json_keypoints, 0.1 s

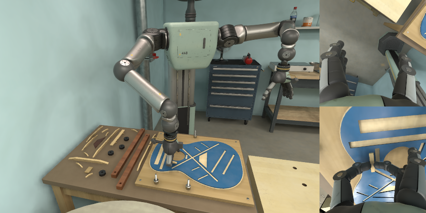R 506 -225 40, -11 5 -99, -90 41 12, 4, tips 0 -12 129, 23 86 142, 0 9 131, -23 86 142. L 371 414 276, -1 1 -100, 0 -100 -1, 126, tips 0 76 145, 23 -74 147, 0 -74 147, -23 -74 147. Base. Camera 1226 -391 670, -90 15 -41, 17 98 -3
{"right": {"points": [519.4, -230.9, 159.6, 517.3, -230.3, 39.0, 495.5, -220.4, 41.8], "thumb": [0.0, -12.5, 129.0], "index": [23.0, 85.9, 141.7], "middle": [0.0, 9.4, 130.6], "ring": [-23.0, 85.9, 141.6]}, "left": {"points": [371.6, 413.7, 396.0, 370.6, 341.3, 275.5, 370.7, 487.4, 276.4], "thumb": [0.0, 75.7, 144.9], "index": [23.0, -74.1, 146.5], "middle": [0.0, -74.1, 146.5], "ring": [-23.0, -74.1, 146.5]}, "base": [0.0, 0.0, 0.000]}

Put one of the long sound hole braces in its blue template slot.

{"right": {"points": [517.3, -230.8, 158.7, 514.0, -229.1, 38.4, 495.9, -220.9, 40.6], "thumb": [0.0, -9.4, 127.1], "middle": [0.0, 4.6, 128.2], "ring": [-23.0, 85.9, 141.7]}, "left": {"points": [371.9, 413.8, 395.8, 370.9, 341.4, 275.4, 371.0, 487.5, 276.2]}, "base": [0.1, 0.1, 0.000]}
